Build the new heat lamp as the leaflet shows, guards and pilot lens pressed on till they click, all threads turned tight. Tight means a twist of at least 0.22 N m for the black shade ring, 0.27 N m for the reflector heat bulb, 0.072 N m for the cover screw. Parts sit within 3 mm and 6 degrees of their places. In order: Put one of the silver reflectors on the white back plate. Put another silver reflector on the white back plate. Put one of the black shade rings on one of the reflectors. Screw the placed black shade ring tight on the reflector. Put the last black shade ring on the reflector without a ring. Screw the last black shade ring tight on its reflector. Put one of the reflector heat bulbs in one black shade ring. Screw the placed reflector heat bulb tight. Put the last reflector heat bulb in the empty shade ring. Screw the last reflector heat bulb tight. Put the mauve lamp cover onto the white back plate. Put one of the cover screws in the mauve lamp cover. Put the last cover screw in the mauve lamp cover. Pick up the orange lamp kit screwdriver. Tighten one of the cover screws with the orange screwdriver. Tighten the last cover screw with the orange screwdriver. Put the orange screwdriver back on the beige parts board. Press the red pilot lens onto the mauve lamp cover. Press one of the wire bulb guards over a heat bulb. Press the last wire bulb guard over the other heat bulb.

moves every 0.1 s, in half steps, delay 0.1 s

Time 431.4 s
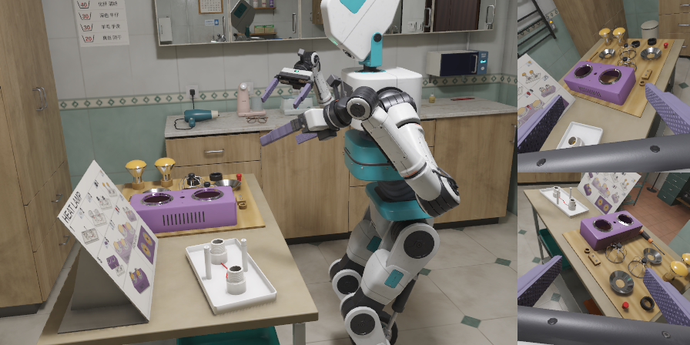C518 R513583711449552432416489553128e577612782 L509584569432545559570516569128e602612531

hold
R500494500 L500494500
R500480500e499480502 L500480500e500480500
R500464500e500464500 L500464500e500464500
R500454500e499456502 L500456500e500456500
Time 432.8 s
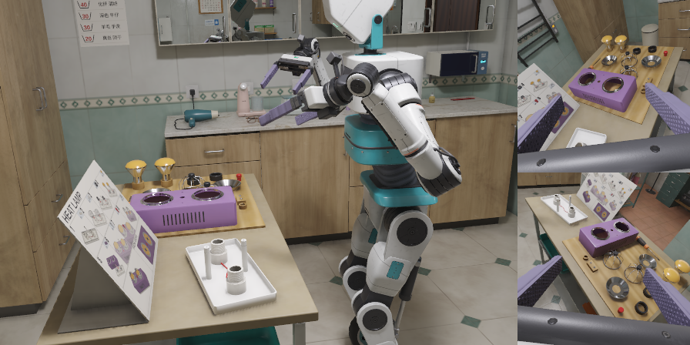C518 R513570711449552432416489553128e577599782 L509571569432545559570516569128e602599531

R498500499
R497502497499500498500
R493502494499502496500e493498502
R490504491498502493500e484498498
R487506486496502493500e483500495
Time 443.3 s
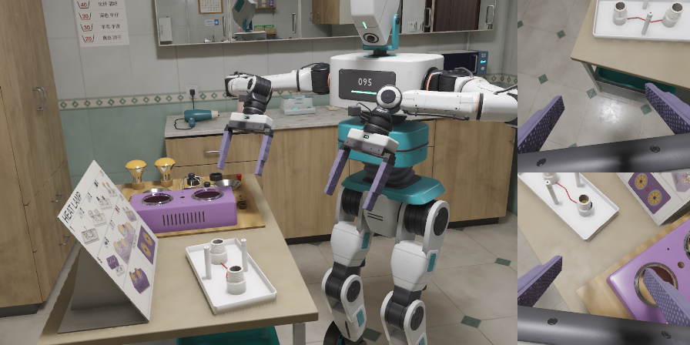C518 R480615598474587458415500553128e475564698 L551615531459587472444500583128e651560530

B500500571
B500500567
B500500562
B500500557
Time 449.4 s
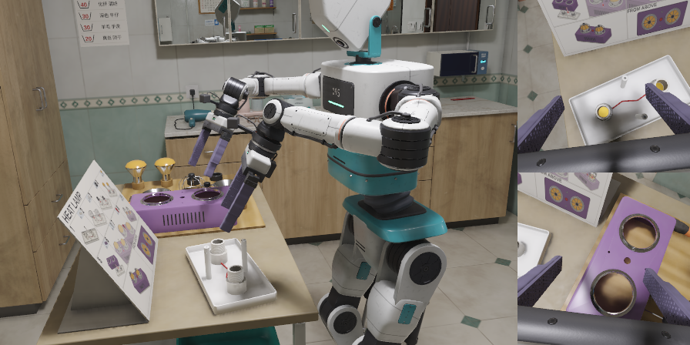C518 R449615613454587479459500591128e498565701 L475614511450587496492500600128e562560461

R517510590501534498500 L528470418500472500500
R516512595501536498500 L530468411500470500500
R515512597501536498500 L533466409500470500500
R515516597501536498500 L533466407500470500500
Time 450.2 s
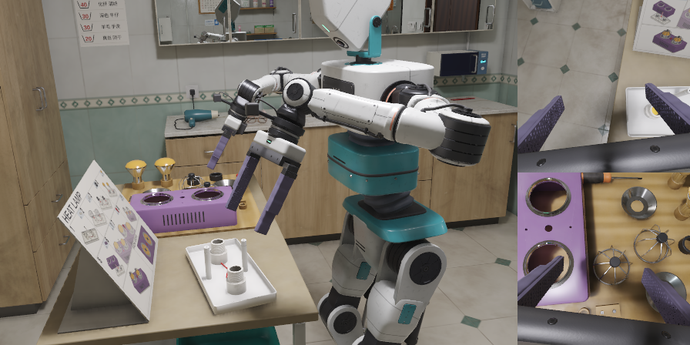C518 R456622654452587505513502599123e522562720 L488600474456586475450500587128e584557456

R519536590502538499500 L517484453499484498500
R522542587503538497500 L509492475
R526546581501536498500
R529552576501536498500
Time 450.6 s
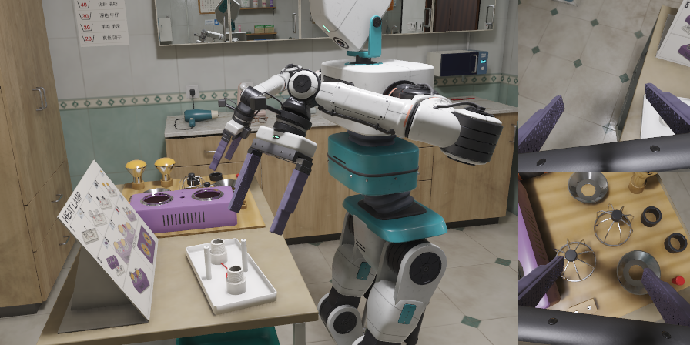C518 R460630674456588519540500591123e532560724 L491597465460587471442500582128e586557456

R533554569501534498500
R529548553501528498500
R524536535500520500500
R512520518
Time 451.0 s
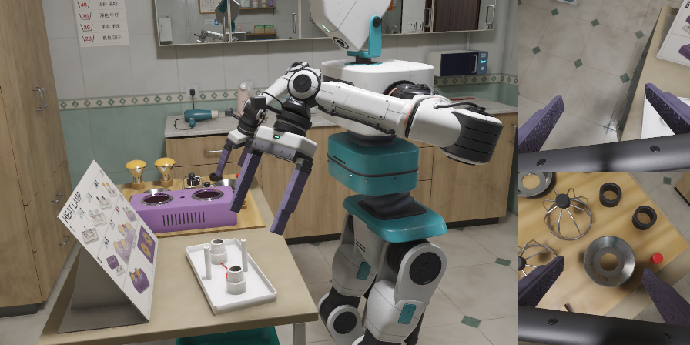C518 R466640687462588528559500581123e536559725 L491597465459587471442500582128e586557456

hold
R500500500
hold
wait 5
R489518503500502500500
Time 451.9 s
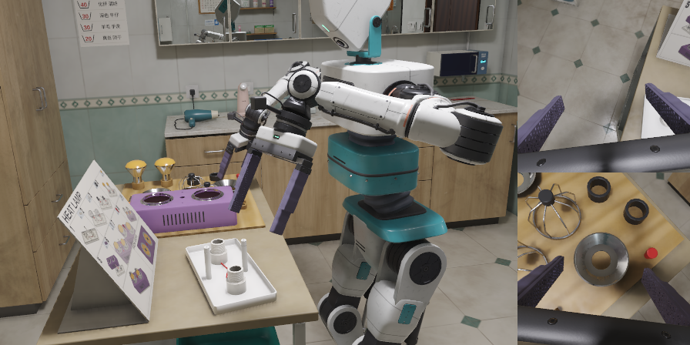C518 R468643689463588529562500578123e536559725 L491597465459587471442500582128e586557456

R480536507
R477546510
R480546513
R485536510
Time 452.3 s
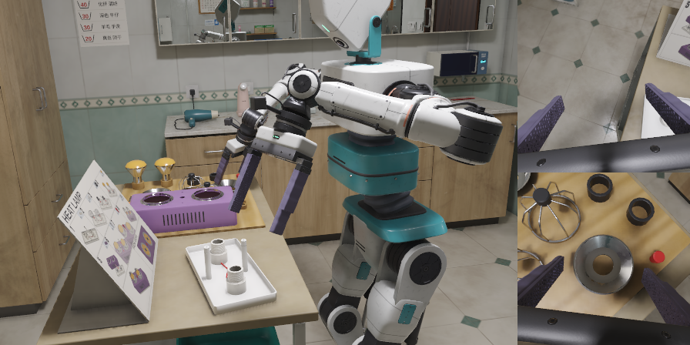C518 R464651691464588529563500578123e532562724 L491597465459587471442500582128e586557456

R490526508
R492518506
R495514505
R498508501
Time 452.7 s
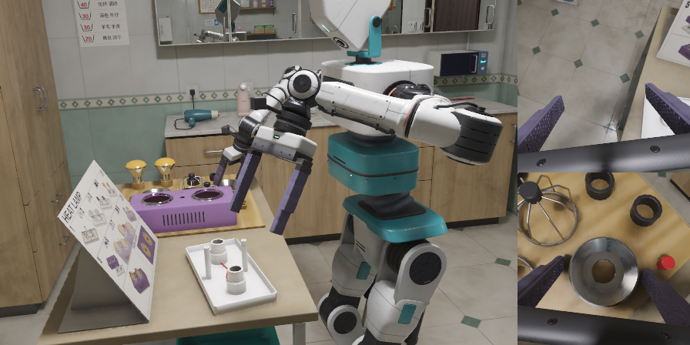C518 R461656693464588529563500578123e530563723 L491597465459587471442500582128e586557456

hold
hold
R500500500500500500480
hold
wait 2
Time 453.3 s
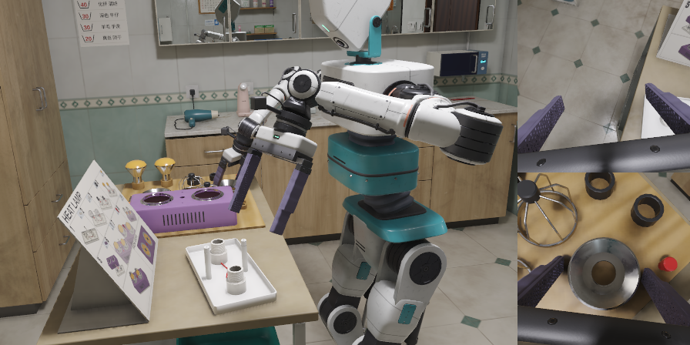C518 R461657693463588529563500578117e530563723 L491597465459587471442500582128e586557456

hold
hold
hold
R500498500500500500496
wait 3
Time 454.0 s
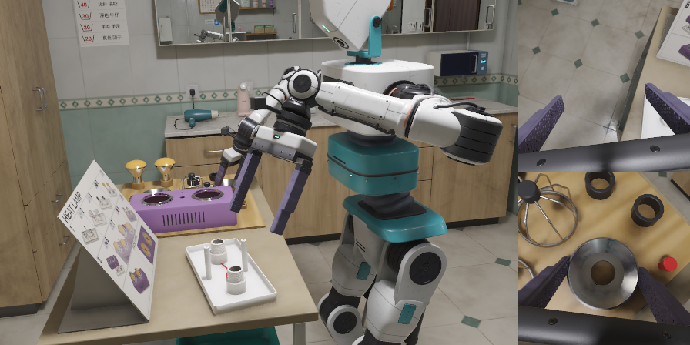C518 R461657693464588529563500578106e530563723 L491597465459587471442500582128e586557456

R500480500
R500458500
R502444494500494500500
R500436484500486500500
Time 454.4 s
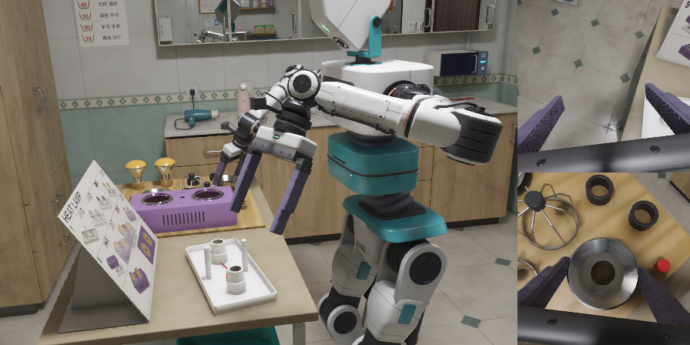C518 R461649692463588529561500579106e533561724 L491597465459587471442500582128e586557456

R501426465500478500500
R501416449500470500500
R499416435500464500500
R497420427500464500500
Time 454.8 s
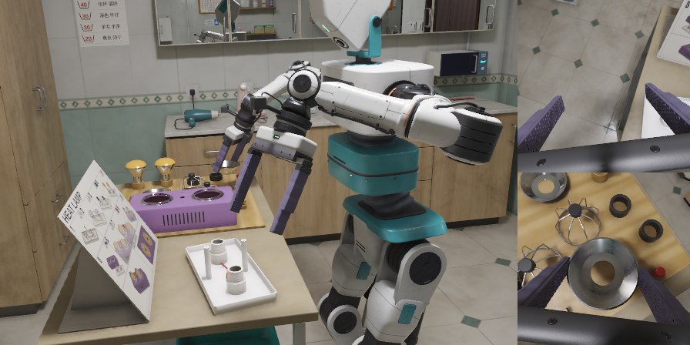C518 R461633684458588521546500589106e536558725 L491597465459587471442500582128e586557456

R497428418500466500500
R496434414500466500500
R496440408500466500500
R497446404500466500500e433506474 Le499500502
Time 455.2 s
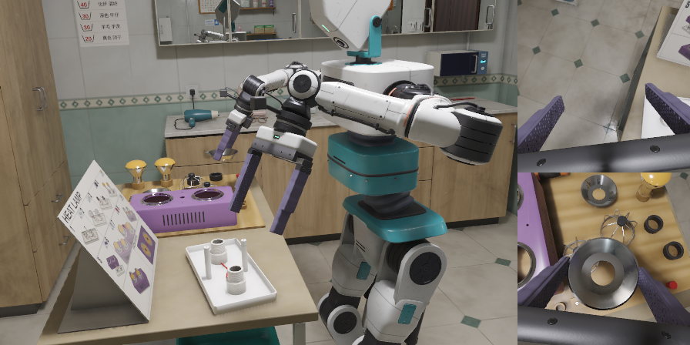C518 R461616663454588508517500598106e528560723 L491597465459587471442500582128e586557456

R496452400500468500500
R496456398500468500500e420500458
R497464396500468500500e420498452 Le504494501
R497466394498468499500e424494444
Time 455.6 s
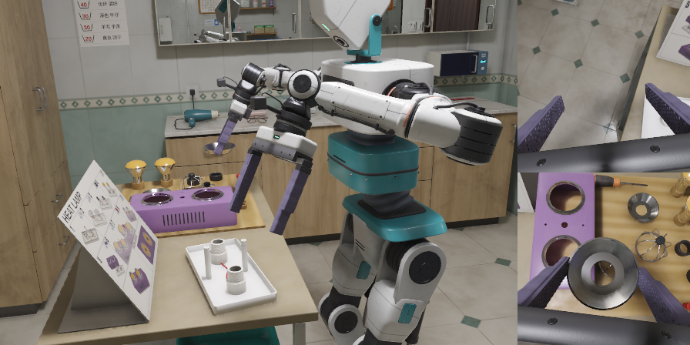C518 R460607643453588498495499600106e515560716 L491597465460587471442501582128e586557456

R497472394498470499500e427494439
R498476392500470500500
R499482390500470500500
R499484390498470501500
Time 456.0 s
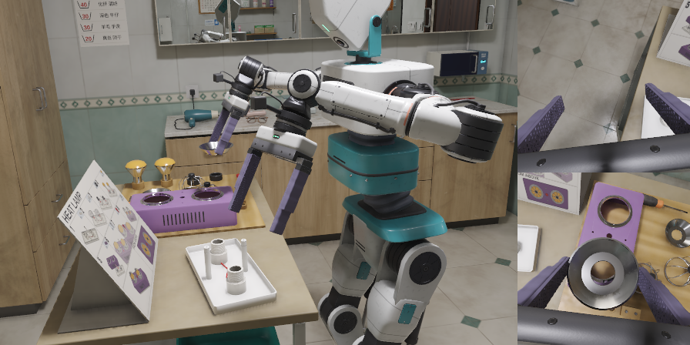C518 R460601619455589488472499596106e498559702 L491597465459587471442500582128e586556456

R500488390498470501500
R503492389498470499500e458494426
R503498389498470499500e463496422
R503502389498470501500e469496421
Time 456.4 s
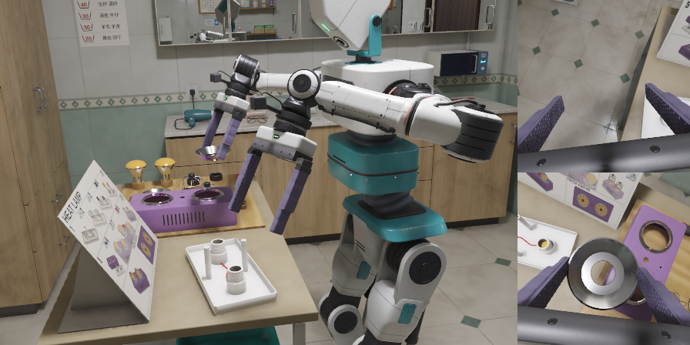C518 R460599591460589477448500586106e484558679 L491597465460587471442501582128e586556456

R504506391498470501500e475502425
R506510392499468502500
R506516392499468502500
R508520392498470499500
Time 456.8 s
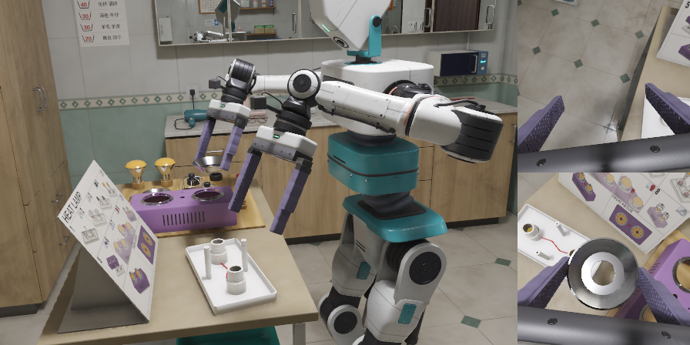C518 R461601570466589469432499573106e480558666 L491596465459587471442500582128e586556456

R512526393498468499500
R513532396498468501500
R515538398498468501500
R516544403498466501500
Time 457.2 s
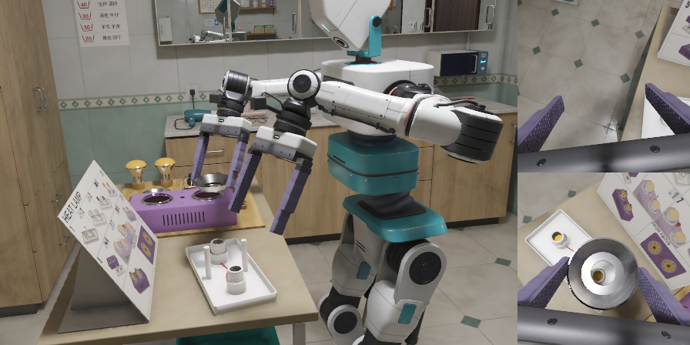C518 R465608543476589461414500552106e479562643 L491597465460587471442501582128e586556456

R519550406498466501500
R524558411498466499500
R526566418498466499500
R528572425498464501500
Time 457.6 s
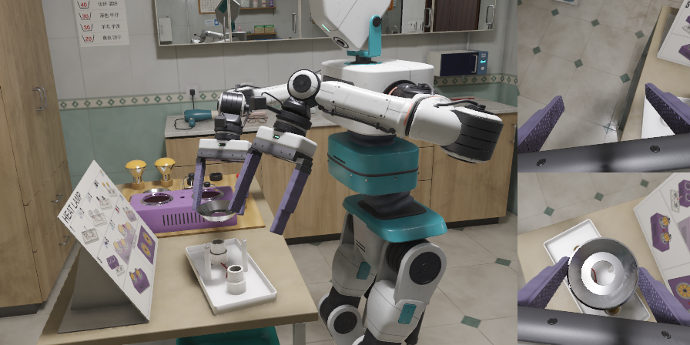C518 R470620523488589456404500527106e483569628 L491597465460587471442501582128e586556456

R532576436498464501500
R533578447498468499500
R528566464498474499500
R520550479499482502500
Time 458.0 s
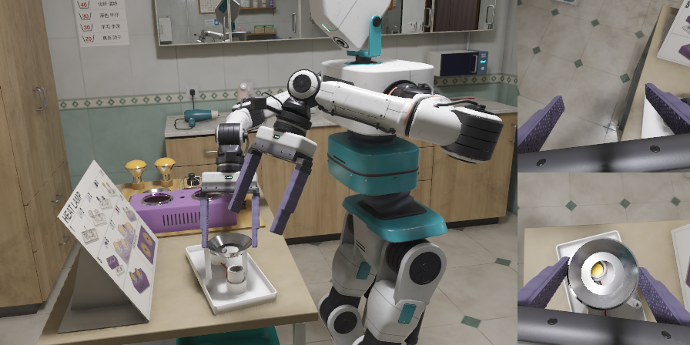C518 R477636511499588453400500502106e488577617 L491597465460587471442500582128e586556456

R511526490499492502500
R502508499500498500500
hold
hold
